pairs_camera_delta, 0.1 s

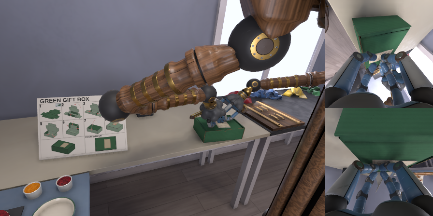R 353 56 1138, -71 69 17, -33 -11 -94, 13, tips 0 -13 175, 14 1 175, 0 19 178, -19 0 178. L 302 68 1036, 36 47 81, -84 -23 50, 24, tips 0 22 179, 21 0 179, 0 -22 179, -21 0 179. Base. Camera 632, 4 -90 -44

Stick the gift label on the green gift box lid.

R: position x=+0 y=+3 z=+1 rotation rx=-0.1 ry=+0.1 rz=-0.1 grip=+6 thumb thumb_x=+0 thumb_y=-7 thumb_z=+4 index index_x=+6 index_y=-1 index_z=+3 middle middle_x=+0 middle_y=+0 middle_z=+0 ring ring_x=+0 ring_y=+0 ring_z=+0 | L: position x=-17 y=-2 z=+6 rotation rx=-5.9 ry=+5.7 rz=-4.3 grip=-1 thumb thumb_x=+0 thumb_y=+0 thumb_z=+0 index index_x=+0 index_y=+0 index_z=+0 middle middle_x=+0 middle_y=+0 middle_z=+0 ring ring_x=+0 ring_y=+0 ring_z=+0 | base forward=+0 left=+0 turn_left=+0.0
